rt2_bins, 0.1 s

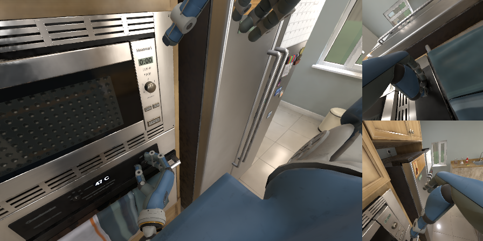R 309 -330 1627, 65 -9 -75, -3 -100 9, 154, tips 26 -17 196, 37 167 199, 7 168 200, -22 168 194. L 514 -216 1078, 100 0 0, 0 100 -7, 27, tips 27 -45 198, 37 -101 200, 7 -95 200, -22 -96 194. Camera 81 -60 1667, 60 -51 -62, -64 -77 0

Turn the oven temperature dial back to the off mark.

0 128 128 128 128 128 128 0 128 128 128 128 128 128 128 128 128 128 128 128 128 128 128 128 128 128 238 128 123 127 128 130 127 128 129 128 128 128 128
